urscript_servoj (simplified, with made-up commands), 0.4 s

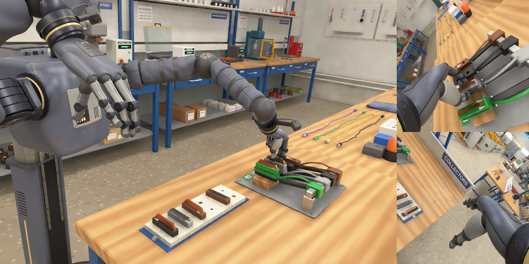R joints 121 70 -77 118 -88 98 -133, 437 -303 1224, 0 0 -100, 100 0 0, 96, tips 15 -12 123, 21 106 124, 4 106 125, -13 107 122, -28 104 102. L joints 104 26 -121 69 75 -86 114, 669 290 964, 1 1 -100, -34 -94 -2, 21, tips 15 -28 124, 24 -64 126, 7 -65 125, -10 -43 56, -22 -42 50. Torso joints 681. Base. Camera 765 -707 1392, -34 88 -34, 92 38 6
right: servoj([2.1106, 1.2290, -1.3404, 2.0527, -1.5417, 1.7029, -2.3201])
right: rq_move(0)
right: set_thumb([0.015, -0.012, 0.123])
right: set_index([0.021, 0.106, 0.124])
right: set_middle([0.004, 0.106, 0.125])
right: set_ring([-0.013, 0.107, 0.122])
right: set_little([-0.028, 0.104, 0.102])
left: servoj([1.8144, 0.4552, -2.1109, 1.2058, 1.3121, -1.4954, 1.9855])
left: rq_move(198)
left: set_thumb([0.015, -0.028, 0.124])
left: set_index([0.024, -0.064, 0.126])
left: set_middle([0.007, -0.065, 0.125])
left: set_ring([-0.010, -0.043, 0.056])
left: set_little([-0.022, -0.042, 0.050])
set_torso([0.681])
set_base([0.000, 0.000, 0.0000])

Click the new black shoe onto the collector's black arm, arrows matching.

right: servoj([2.1109, 1.2301, -1.3399, 2.0538, -1.5411, 1.7033, -2.3200])
left: servoj([1.8317, 0.4608, -2.1027, 1.2132, 1.3177, -1.5131, 1.9745])
left: rq_move(186)
left: set_thumb([0.015, -0.026, 0.124])
left: set_index([0.024, -0.067, 0.125])
left: set_middle([0.007, -0.067, 0.125])
left: set_ring([-0.010, -0.041, 0.063])
left: set_little([-0.021, -0.040, 0.055])
set_base([0.000, 0.000, 0.0002])
